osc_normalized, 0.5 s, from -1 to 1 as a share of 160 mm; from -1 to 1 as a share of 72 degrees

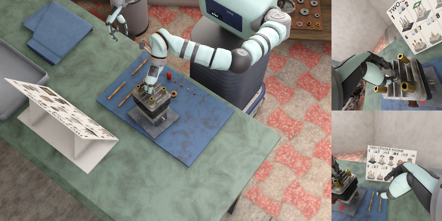R 527 -221 314, 19 59 -79, 95 -31 0, 19, tips 13 17 105, 13 61 106, 5 37 62. L 606 -7 239, 0 0 -100, -94 -35 0, 15, tips 12 -26 104, 20 -54 105, 5 -53 104. Base. Camera 1277 623 1719, -37 -31 -87, -62 79 -2

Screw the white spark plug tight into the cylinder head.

[0.002, 0.005, 0.000, 0.000, 0.000, 0.000, 0.51, 0.000, 0.000, 0.000, 0.000, 0.000, 0.000, 0.000, 0.000, 0.000, 0.000, 0.003, 0.001, -0.002, 0.002, -0.800, 1.00, 0.000, 0.000, 0.000, 0.000, 0.000, 0.000, 0.000, 0.000, 0.000, 0.000, 0.000, 0.000]
